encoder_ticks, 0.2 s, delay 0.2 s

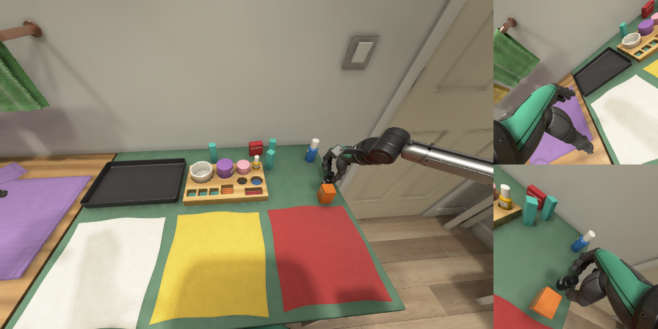R joints 79 76 -85 109 56 -49 45, 531 -327 848, -1 1 -100, 100 1 -1, 36, tips 15 21 125, 24 73 125, 6 73 125, -10 40 66, -22 40 59. L joints 107 125 -83 136 89 -67 11, 330 432 1010, -1 1 -100, -100 0 1, 96, tips 15 12 123, 21 -106 124, 4 -106 125, -13 -107 122, -28 -104 102. Torso joints 228. Base. Head -5 36. Camera 149 -8 1282, 71 -7 -70, -9 -100 1
2948,2913,1075,3288,2683,1488,2561,36,15,21,125,24,73,125,6,73,125,-10,40,66,-22,40,59,3262,3471,1103,3591,3062,1283,2179,96,15,12,123,21,-106,124,4,-106,125,-13,-107,122,-28,-104,102,228,0,0,2048,1991,2458

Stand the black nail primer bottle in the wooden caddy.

2971,2912,1049,3287,2682,1494,2567,27,15,27,125,24,69,125,6,68,125,-10,40,65,-21,40,59,3262,3471,1103,3591,3062,1283,2179,96,15,12,123,21,-106,124,4,-106,125,-13,-107,122,-28,-104,102,228,0,0,2048,1991,2457
